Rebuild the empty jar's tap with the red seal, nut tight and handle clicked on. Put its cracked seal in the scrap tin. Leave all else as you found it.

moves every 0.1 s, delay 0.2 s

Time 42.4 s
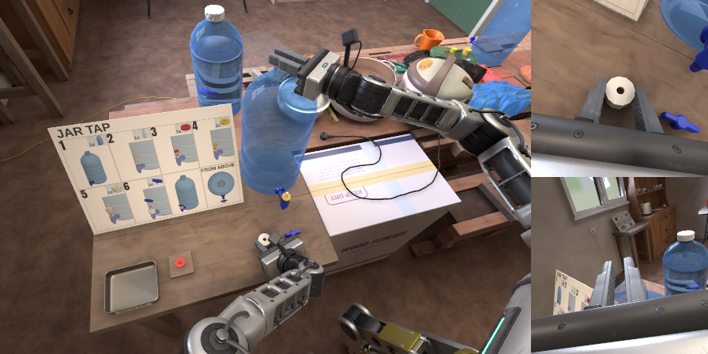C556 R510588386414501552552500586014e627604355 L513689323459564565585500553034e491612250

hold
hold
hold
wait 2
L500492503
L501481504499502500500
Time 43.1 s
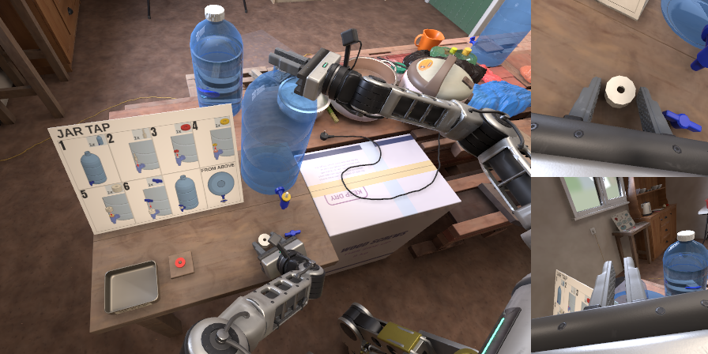C556 R510588386414501552552500586014e627604355 L513690323459564565585500553048e491612250

L507472510499507499500
L514468518500511499500
L520467524500514500500
L524470528500515500491
L525480529500511500500
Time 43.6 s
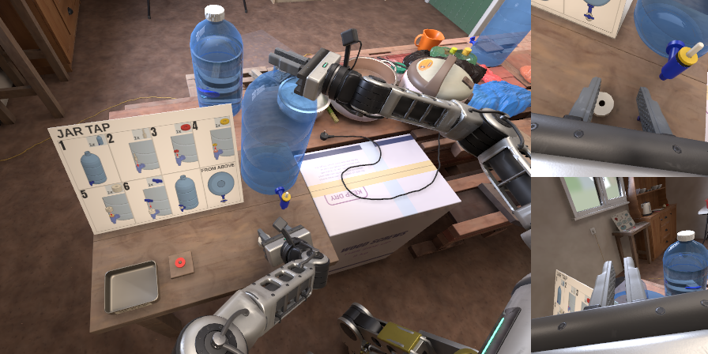C556 R510588386414501552552500586014e627604355 L519674330470564570592500540048e491600250

L523490528500505500500
L517497521499502500500
L511500513
L504502507
hold
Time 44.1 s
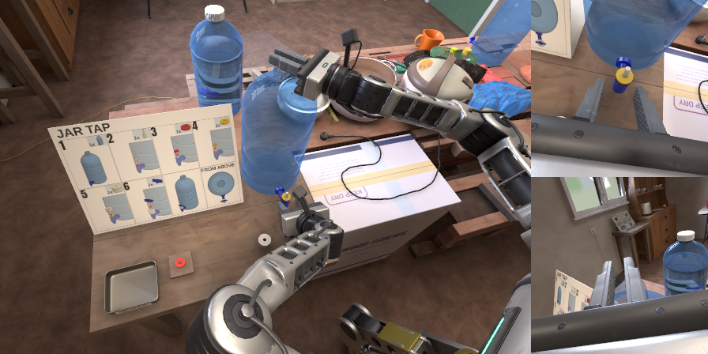C556 R510588386414501552552500586014e627604355 L530667342477565573596500529039e498596258

hold
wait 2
L498503506
L496504511
L496505514
L495505515
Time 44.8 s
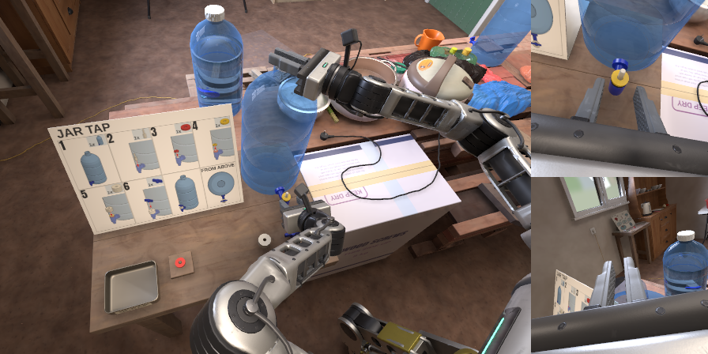C556 R510588386414501552552500586014e627604355 L529668344477564573596500530039e498597259

L496504513
L497503509
hold
hold
L499501501500500500461
